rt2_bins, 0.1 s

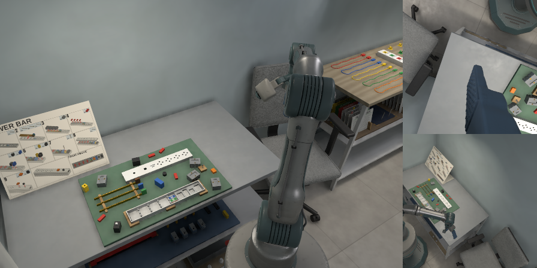R 330 -347 1126, 0 0 -100, 0 100 0, 90. Base. Camera -285 532 1862, 62 -46 -64, -59 -81 1

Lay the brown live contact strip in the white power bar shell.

0 134 140 124 128 128 126 113 128 128 128
